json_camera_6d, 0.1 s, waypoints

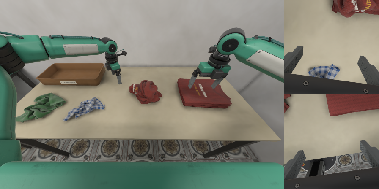R 307 -46 485, 0 66 75, 100 1 -1, 110. L -177 -118 655, 0 67 74, 52 63 -57, 110. Base. Head 0 48. Camera 1394, 0 -67 -75
{"right": {"position": [0.307, -0.046, 0.485], "rotation": [0.010, -0.749, 0.663, 1.000, 0.007, -0.007], "gripper": 0.110}, "left": {"position": [-0.177, -0.118, 0.655], "rotation": [0.852, -0.387, 0.353, 0.524, 0.634, -0.568], "gripper": 0.110}, "base": [0.000, 0.000, 0.000], "head": [0.001, 0.836]}

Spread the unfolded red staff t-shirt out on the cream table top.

{"right": {"position": [0.306, -0.046, 0.485], "rotation": [0.002, -0.744, 0.668, 1.000, 0.000, -0.003], "gripper": 0.110}, "left": {"position": [-0.169, -0.124, 0.663], "rotation": [0.869, -0.368, 0.332, 0.495, 0.651, -0.575], "gripper": 0.110}, "base": [0.000, 0.000, 0.000], "head": [0.000, 0.837]}
